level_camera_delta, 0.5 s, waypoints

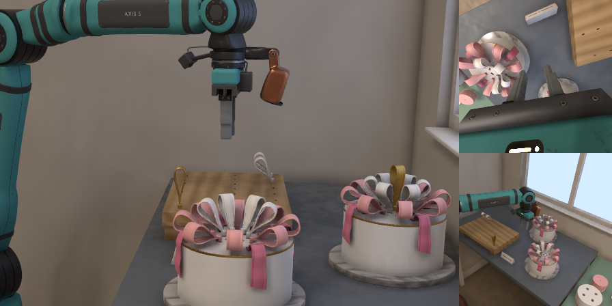R 4 251 1441, 2 100 -1, 13 0 99, 33. Base. Camera 521, 1 20 98, 100 -3 0

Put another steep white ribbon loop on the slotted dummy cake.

R542504721501494498500 B500500500
